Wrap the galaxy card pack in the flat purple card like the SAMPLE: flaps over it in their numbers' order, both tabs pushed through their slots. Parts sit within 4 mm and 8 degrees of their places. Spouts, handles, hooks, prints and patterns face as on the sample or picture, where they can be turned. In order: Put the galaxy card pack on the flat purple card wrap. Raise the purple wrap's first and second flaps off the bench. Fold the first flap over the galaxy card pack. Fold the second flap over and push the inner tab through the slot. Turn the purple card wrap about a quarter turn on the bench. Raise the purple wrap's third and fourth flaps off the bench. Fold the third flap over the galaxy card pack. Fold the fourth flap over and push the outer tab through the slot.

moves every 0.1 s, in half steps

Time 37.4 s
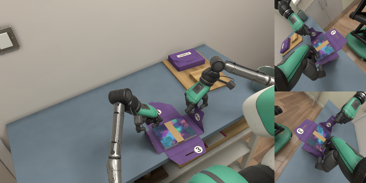C541 R550686427511599504411512456015t516527604i517570608m506543574r490540566l479539560e641655413 L498680402490599496410489457014t517472603i517430607m506456574r490460566l479461560e474666323

R502504501498500503500t502500502 L500506500500500496500t500501503
R522508511497500505500t502498503 L474512489502500492500t500503504
R536514517496500507500t502497504 L454520479503500490500t500504504
R542520520494500510500 L448528474504500489500t500504504
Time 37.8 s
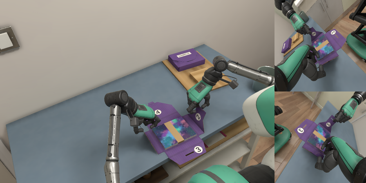C541 R554686428507600503410508456016t516526605i517570608m506543574r490540566l479539560e646656412 L493680400494600498410494456015t517473605i517430607m506456574r490460566l479461560e473666319

R540524519494500510500t502497503 L453532477504502489500t500504504
R534526518495500509500t502498503 L460532481503502490500t500503503
R530520513496500507500 L465526484502500492500
R520498510497500505500t501499501 L475502487502500492500
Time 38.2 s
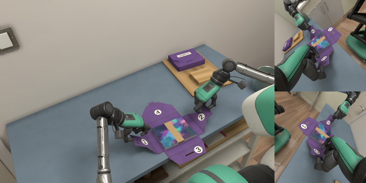C541 R561691432501600499410500456019t518523609i517570608m506543574r490540566l479539560e653659409 L485686396501600501410501457019t517478609i517430607m506456574r490460566l479461560e472668312

R510474503498502503500t499500498 L481476489506498490500t500499498
R502462497499506506500 L474470485511492486500
R497466489499514506500 L461480476513484482500t500499498
R493480484499524506500 L450496468512476479500
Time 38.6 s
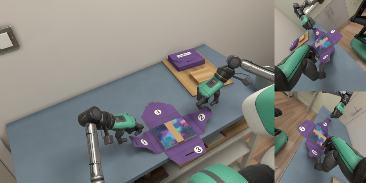C541 R562685431497600498408496461019t517523607i517570608m506543574r490540566l479539560e656657409 L479682393511599508413514452018t517477607i517430607m506456574r490460566l479461560e471667306

R490492482499530506500 L443508463512474479500
R489502479499534506500 L439514461515472479500
R488506477500534507500 L441514462516472481500
R488506477500534507500 L452514467512476484500
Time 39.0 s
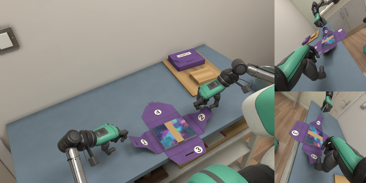C541 R559684427492600499402492484019t517523607i517570608m506543574r490540566l479539560e662658406 L467684386523595522428532438018t517476607i517430607m506456574r490460566l479461560e472670293

R487504476500534507500 L463510476510484487500
R486506477500534507500 L480506486504492493500
R487506476500534507500 L493502496501496498500
R488506477500534507500
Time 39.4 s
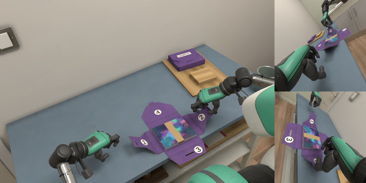C541 R556686422487599502401487509019t517523607i517570608m506543574r490540566l479539560e666659403 L462685383527592528435539434018t517476607i517430607m506456574r490460566l479461560e473672288

R488506477499534509500e507504492
R489504479499530506500
R489502484499524506500
R493500491500514504500
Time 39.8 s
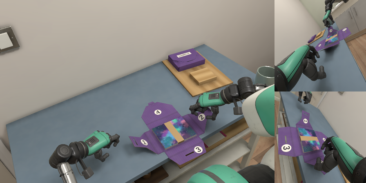C541 R553686418483598506406482530019t517523607i517570608m506543574r490540566l479539560e667661402 L462685383527592528435539434018t517476607i517430607m506456574r490460566l479461560e473672288

hold
hold
hold
hold
Lt513493503i499491505m500500505r500500501
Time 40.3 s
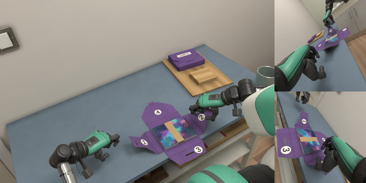C541 R553686418482598506407481532019t517523607i517570608m506543574r490540566l479539560e667661402 L462685383527592528435539434018t517476607i517430608m506456574r490460566l479461560e473672288

Lt536476500i500469509m499490532r499500517l500500504
Lt548456489i504443500m497447551r496473548l496492529
Lt538443475i507443490m498402530r492422547l487459544
Lt508441466i508463486m500401496r493402517l478425526
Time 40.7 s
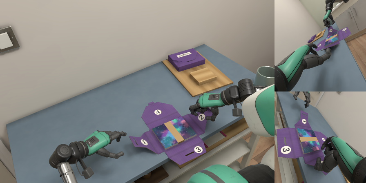C541 R553686418482598506407481532019t517523607i517570608m506543574r490540566l479539560e667661402 L462685383527592528435539434035t570429594i521370608m503387626r485414621l470443599e473672288

Lt491457472i507483488r496423488l483428501
Lt489479486m501486491l493462490
Lt493496499i503501501m500508507l500488492
Lt495508512i502512511m500550522r501522514l501505504
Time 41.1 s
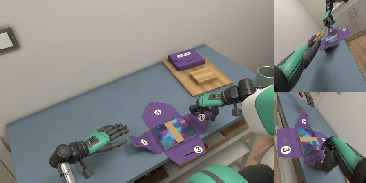C541 R553686418482598506407481532019t517523607i517570608m506543574r490540566l479539560e667661402 L462685383527592528435539434024t559398576i527362602m505357612r483360602l459385593e473672288

Lt489515517i502519515m500594498r505577512l508541511
Lt480520517i502521515m501595457r507601474l517575489
Lt479516510m501560442r506575441l517568460
Lt484510504i501508504l515535451
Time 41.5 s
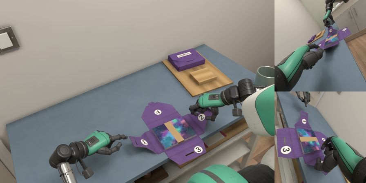C541 R553686418482598506407481532019t517523607i517570608m506543574r490540566l479539560e667661402 L462685383527592528435539434000t537418594i529384619m505460575r490463573l477462574e473672288

Lt494503500i500507503l507505469
Lt498502500m500500493l500500490
Lt500502500m500499495r500500498
Rt513507503i499509505m500500506r500500501 Ll500500499
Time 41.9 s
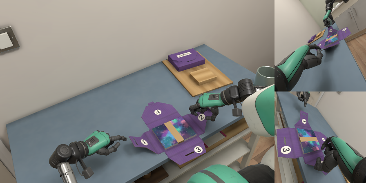C541 R553686418482598506407481532019t517523607i517570608m506543574r490540566l479539560e667661402 L462685383527592528435539434000t533421594i529390621m505460565r490462559l478463555e473672288

Rt536525500i500531509m499510531r500498514l500499504
Rt548544489i504556501m498553551r497524546l496507528
Rt537558475i508557489m498597530r493575549l488540544
Rt508559466i508542481m500599497r493605515l477574527
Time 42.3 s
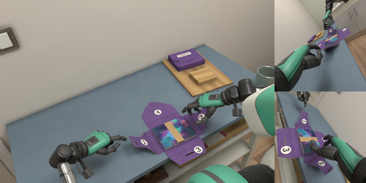C541 R553686418482598506407481532034t570572594i521630608m503612626r485582621l470556599e667661402 L462685383527592528435539434000t533422594i529390621m505460564r490462559l478463555e473672288

Rt491542473i507516489l481573502
Rt488522484i504506494m501514491r500530486l495548483
Rt493505498i503498502m500492506r500503497l500516488
Rt494493510i502489511m500449521r501477514l502497502
